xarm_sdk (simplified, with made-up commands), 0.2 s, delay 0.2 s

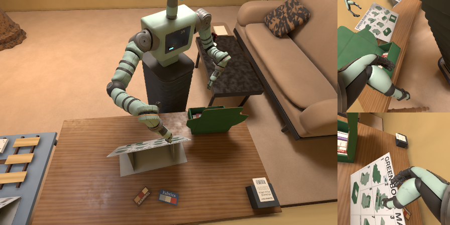R 507 -401 1071, -31 2 -95, 90 32 -29, 43, tips 13 11 104, 18 67 105, 3 67 105. L 308 168 903, 1 0 -100, -40 92 0, 67, tips 13 1 105, 18 -79 106, 4 -79 105. Base. Camera 779 -574 1769, -43 33 -84, 58 81 2
right.set_servo_cartesian([507.3, -401.2, 1070.8, -162.9, -6.9, 107.6])
right.set_gripper_position(455)
right.move_thumb(12.8, 11.5, 104.5)
right.move_index(17.6, 67.0, 105.1)
right.move_middle(3.2, 67.5, 105.0)
left.set_servo_cartesian([307.7, 167.8, 903.1, -179.9, 0.3, -156.7])
left.set_gripper_position(711)
left.move_thumb(13.2, 0.8, 104.9)
left.move_index(17.8, -78.8, 105.5)
left.move_middle(3.8, -79.5, 105.2)
base.move(0.0, 0.0, 0.0)

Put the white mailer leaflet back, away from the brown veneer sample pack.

right.set_servo_cartesian([523.7, -441.9, 1066.9, -157.6, -5.1, 91.5])
right.set_gripper_position(461)
right.move_thumb(13.0, 11.2, 104.5)
right.move_index(17.6, 67.3, 104.9)
right.move_middle(3.3, 67.7, 105.0)
left.set_servo_cartesian([307.6, 168.0, 903.0, -179.9, 0.3, -156.7])
left.move_thumb(13.2, 0.7, 104.9)
left.move_index(17.8, -78.5, 105.5)
left.move_middle(3.8, -79.3, 105.1)
base.move(-0.1, -0.1, 0.0)
